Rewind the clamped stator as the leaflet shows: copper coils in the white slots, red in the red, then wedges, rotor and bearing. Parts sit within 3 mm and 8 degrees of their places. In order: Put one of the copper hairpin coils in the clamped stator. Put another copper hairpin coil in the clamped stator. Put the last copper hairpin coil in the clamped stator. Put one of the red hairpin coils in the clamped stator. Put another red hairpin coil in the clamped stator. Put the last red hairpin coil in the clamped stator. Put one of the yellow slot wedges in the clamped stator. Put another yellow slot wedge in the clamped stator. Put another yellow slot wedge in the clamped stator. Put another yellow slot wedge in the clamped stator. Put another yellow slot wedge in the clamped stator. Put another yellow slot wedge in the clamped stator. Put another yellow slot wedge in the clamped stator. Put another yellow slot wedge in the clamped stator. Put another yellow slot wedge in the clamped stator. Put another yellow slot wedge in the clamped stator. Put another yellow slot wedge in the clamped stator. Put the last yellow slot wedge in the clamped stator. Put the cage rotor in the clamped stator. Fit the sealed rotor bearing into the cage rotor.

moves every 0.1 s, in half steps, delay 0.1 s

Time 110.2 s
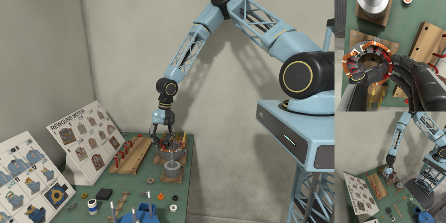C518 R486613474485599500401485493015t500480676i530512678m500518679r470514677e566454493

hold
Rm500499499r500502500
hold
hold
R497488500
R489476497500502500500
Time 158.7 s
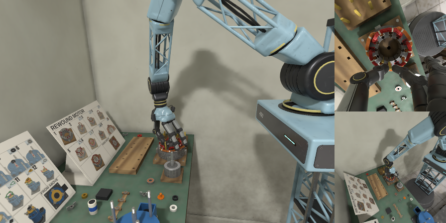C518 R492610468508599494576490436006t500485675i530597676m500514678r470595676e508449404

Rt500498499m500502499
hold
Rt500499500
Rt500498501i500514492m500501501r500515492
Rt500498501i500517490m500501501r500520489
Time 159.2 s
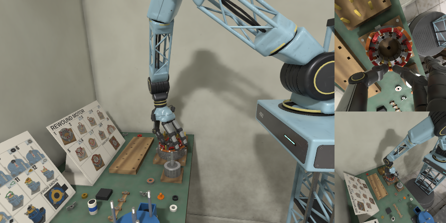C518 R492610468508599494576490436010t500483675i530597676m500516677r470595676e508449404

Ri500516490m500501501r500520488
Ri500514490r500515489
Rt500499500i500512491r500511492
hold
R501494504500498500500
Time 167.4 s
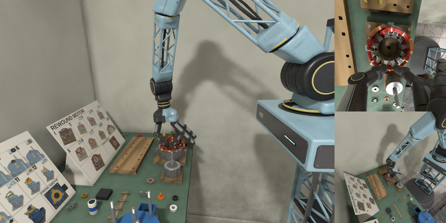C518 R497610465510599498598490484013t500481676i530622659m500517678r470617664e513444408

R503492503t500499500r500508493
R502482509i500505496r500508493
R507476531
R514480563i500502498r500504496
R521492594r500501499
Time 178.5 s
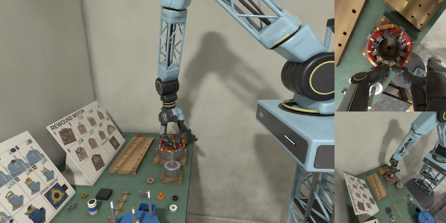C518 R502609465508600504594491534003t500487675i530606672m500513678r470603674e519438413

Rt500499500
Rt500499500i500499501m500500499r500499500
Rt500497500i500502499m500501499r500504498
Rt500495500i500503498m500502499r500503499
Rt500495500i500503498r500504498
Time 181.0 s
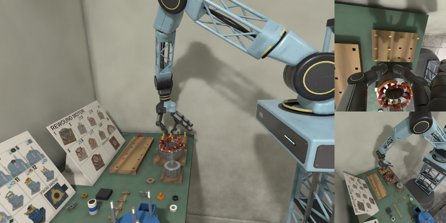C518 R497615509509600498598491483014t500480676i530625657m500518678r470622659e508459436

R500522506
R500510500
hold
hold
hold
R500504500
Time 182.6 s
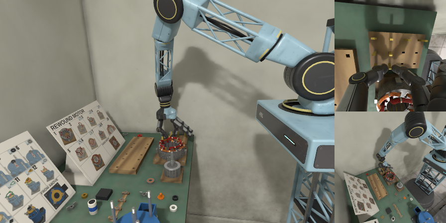C518 R497622509508600499598491482006t500483676i530625657m500512678r470624657e506464439

Rt500504498i500499501m500492496r500498502
R500498500t500509496i500495504m500485493r500493506
R500484500t500513494i500491508m500481491
R500462500r500492506
R501430499t500512495i500492506r500492506
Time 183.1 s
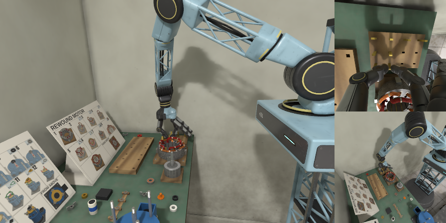C518 R497620509508600499598491482003t500484675i530619662m500510677r470618662e507461437

R502406496499498499500i500492506r500492506
R505406479499484499500i500492506r500492505
R510424455499468499500i500492505r500492505
R520456422500444500500i500496503r500492505
R526480395500424500500r500492505
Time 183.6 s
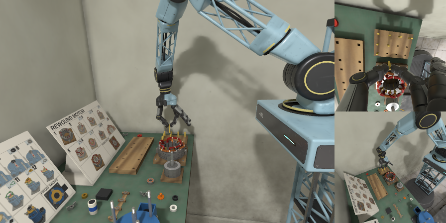C518 R498599503508600500600492498002t500485675i530607671m500510677r470607670e517443426

R531494380500412497500i500498501r500492504
R529500378500410497500i500500499r500495502
R527506391499422499500r500497501
R524510413499438499500r500496502
R514524447499462499500
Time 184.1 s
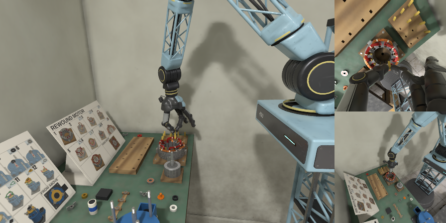C518 R506599473506600507574491567002t500485675i530602674m500510677r470598675e529429417

R505534476499482499500
R502534493
R500522500
R500510500
R500504500
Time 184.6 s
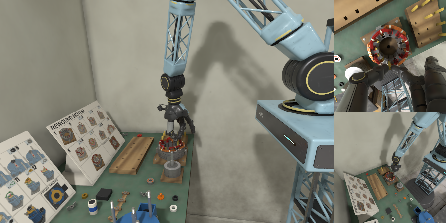C518 R507605468506600507564491576002t500485675i530602674m500510677r470595677e527432419

hold
hold
hold
R501502501
R501504501500500503500
R501506501
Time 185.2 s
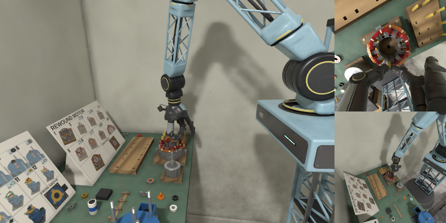C518 R507606468506600507564491576002t500485675i530602674m500510677r470595677e527432420

R501508501
R500512500
R500512500
R500512500
R500510500
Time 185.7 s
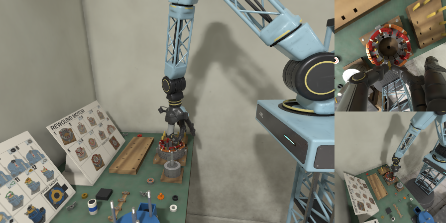C518 R507609468505600507564492576002t500485675i530602674m500510677r470595677e526434423

hold
hold
hold
Rt500508497i500504498m500488495
Rt500502499i500501499m500497499
Rt500499500i500501500m500501500
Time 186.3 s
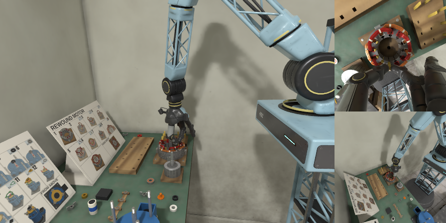C518 R507610468505600507564492576003t500485675i530603674m500511677r470595677e525434424

Ri500499501
Rt500499500i500496503
Rt500499500i500497502m500500499
Rt500497500i500504498m500503500r500506497
Rt500497500
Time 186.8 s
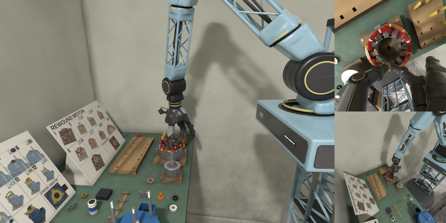C518 R507610468505600507564492576007t500483675i530600675m500513677r470595677e525434424

Rt500497500m500503500r500505498
Rt500497500m500501500
hold
hold
hold
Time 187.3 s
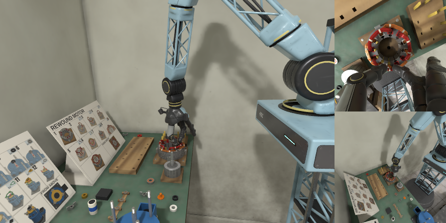C518 R507610469505600507564492576012t500480675i530604673m500516677r470600674e525434424

hold
R497490503500502500500t500499501
R495480510500508500500
R483476532500522500500t500500501i500508494m500501500r500508495
R473482557499540499500t500501500i500507495r500514491
R458496582499556499500i500514490m500502500r500515490e463538510
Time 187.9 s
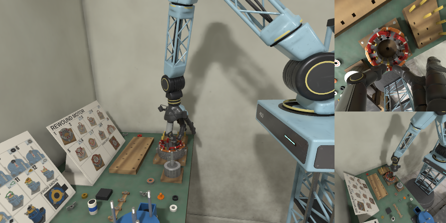C518 R505606473505600506573492568013t500479675i530605672m500516678r470604672e524435422

R452508598500568500500t500501500r500515489e448558523
R449514607500574500500i500517486r500512491e442570529
R447516605500572500500i500510492r500509493e442576531
R452518598500568500500i500505496e449578536
R456522589501562501500i500505496
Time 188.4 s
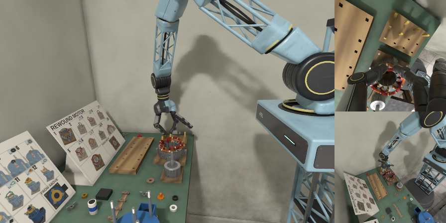C518 R492608499509600500599491512014t500480675i530620661m500517678r470624658e510453429

R470534565501544501500i500504496
R483540537501526501500
R492534515i500503497
R498522504i500503497
R501512499501500501500
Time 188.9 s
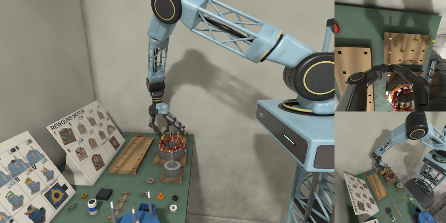C518 R486617511509600498598491483014t500480675i530621660m500517678r470624657e504465435

hold
Ri500503497
hold
R500500500
R500504500i500503497
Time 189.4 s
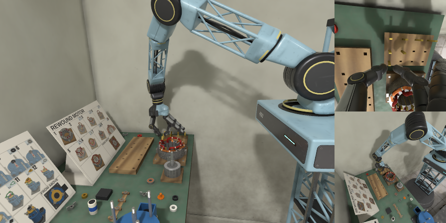C518 R486618511508600498598491482014t500480675i530619662m500517678r470624657e504465436

R500508500
R500514500i500503497
R500518500i500506494
R500516500
R500512500i500507494
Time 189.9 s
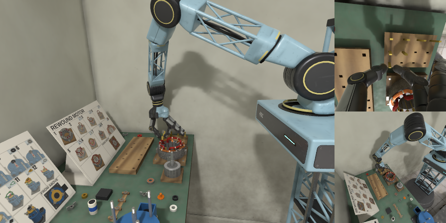C518 R486621511509600498598491483014t500480675i530618662m500517678r470624657e503468437

Rt500504501m500496501
R500504500
Rt500504500m500496500
Rt500506500m500494500
Rt500506500m500494500
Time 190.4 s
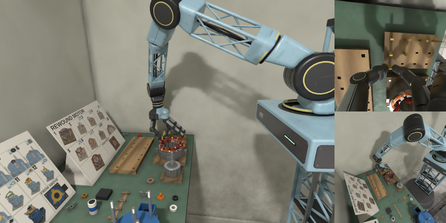C518 R486622511509600498598491483006t500484676i530624657m500514678r470624657e503468437

Rt500501499m500498499
Rt500505497i500499501m500491495r500499501
Rt500509495i500495505m500483491r500495504
Rt500513494i500491508m500480490r500491508
Ri500491507
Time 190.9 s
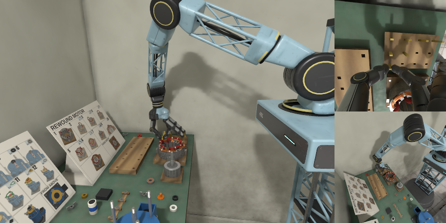C518 R486622511508600499598491483003t500486675i530620661m500512677r470620661e503468437

Ri500492506r500492506
Ri500492506r500492506
Ri500492505r500492506
R500496500i500492505r500492505
R500484500r500496502
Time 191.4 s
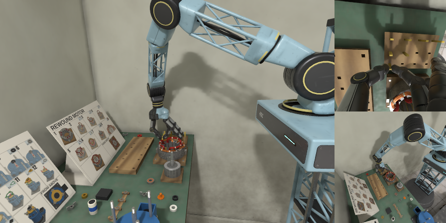C518 R486622511508600499598491483002t500486675i530607670m500512677r470608670e503468437

R501468499i500494504
R501440499i500494503r500497502
R501418499r500494503
R506410492499490499500
R511420482499478499500i500497501r500497501
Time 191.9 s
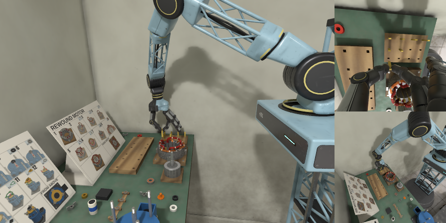C518 R487606510508600499599492485002t500486675i530600674m500512677r470601674e508457432

R522446461499454499500i500496502r500496502
R535472443500432500500
R543490431500418500500i500497501r500495502
R546496426499412499500
R546498423500410497500
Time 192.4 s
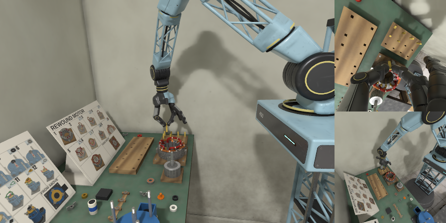C518 R495598498507600503592492538002t500486675i530595676m500512677r470596676e517443427

R549500423500410500500
R549500423499410499500
R546500428499414499500
R537506439499428499500
R529514455499446499500
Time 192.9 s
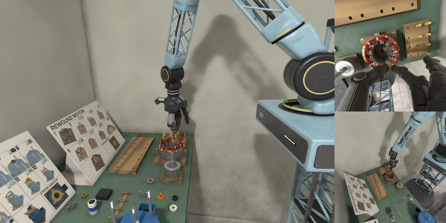C518 R507598476503600508530491595002t500486675i530595676m500512677r470595676e535427426

R515526475499470499500
R505534490
R501530499
R500520500499500501500
R500510500
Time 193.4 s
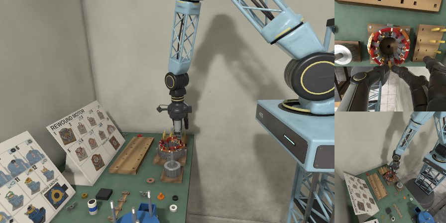C518 R509605473502600508517491598002t500486675i530595676m500512677r470595676e533429429

hold
hold
hold
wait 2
R500504500
R500508500
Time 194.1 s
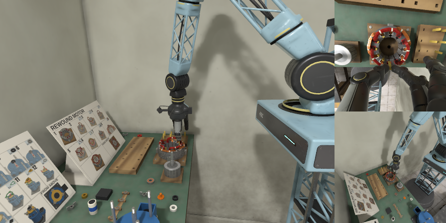C518 R509606473502600508517492598002t500486675i530595676m500512677r470595676e533430431

R500510500
R500510500
R500510500
R500512500
R500510500
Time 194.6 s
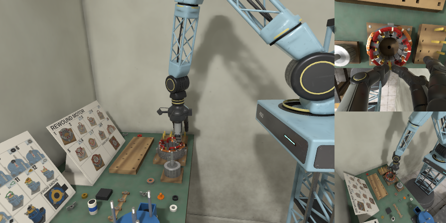C518 R509609473502600508517492598002t500486675i530595676m500512677r470595676e531432433

R500506500
hold
hold
Rt500508497m500487495
Rt500502499m500497499
Rt500499500m500501500
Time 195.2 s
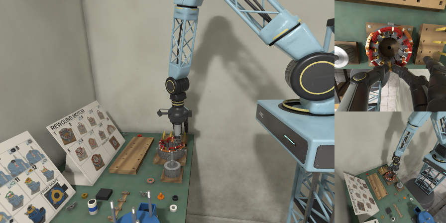C518 R509610473502600508517492598003t500486675i530595676m500512678r470595676e531433434

hold
Rt500499500m500500499
Rt500498500m500500499
Rt500496500m500502500
Rm500502500
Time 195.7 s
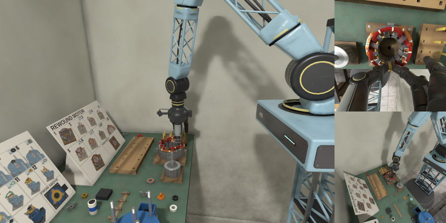C518 R509610473502600508517492598007t500484675i530595676m500515678r470595676e531433434

Rt500496500
hold
hold
hold
R500490503500498500500
R497480508500492500500
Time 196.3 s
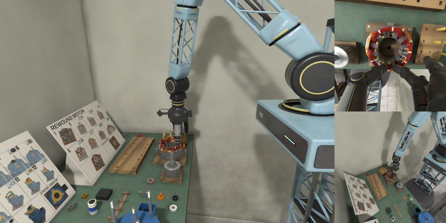C518 R509609473502600508516492598012t500481675i530595676m500516678r470595676e531432433

R489476526500474500500i500509496r500509496
R481480547501454499500i500517491m500501500r500519490
R472490567500438500500i500517491r500520488
R467502576500428500500t500500501i500516489r500515490
R464508582500424500500i500514489r500511491
